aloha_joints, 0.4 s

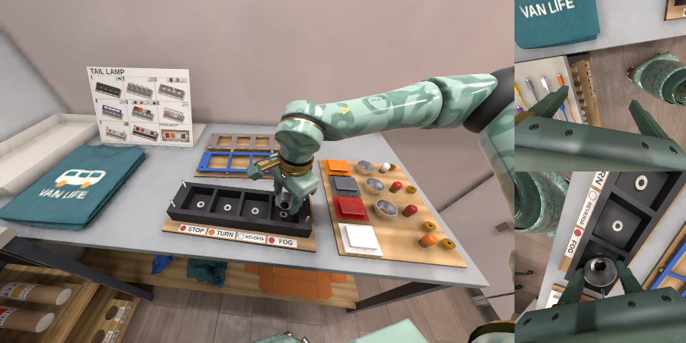R joints 117 42 -105 124 -114 95 -57, 432 -153 878, 0 1 -100, 95 31 0, 55. L joints 113 83 -77 110 153 -141 42, 425 445 994, 0 0 -100, -66 -75 0, 110. Torso joints 209. Base. Head -14 46. Camera 203 -20 1243, 68 -17 -72, -25 -97 0
[1.964, 1.450, -1.344, 1.922, 2.669, -2.460, 0.731, 1.00, 2.048, 0.734, -1.831, 2.163, -1.986, 1.654, -0.988, 0.50, 0.209, 0.000, 0.000, 0.000, -0.249, 0.797]

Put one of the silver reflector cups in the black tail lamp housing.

[1.964, 1.450, -1.344, 1.922, 2.669, -2.460, 0.732, 1.00, 1.969, 0.720, -1.877, 2.156, -2.068, 1.595, -0.939, 0.48, 0.209, 0.000, 0.000, 0.000, -0.249, 0.797]
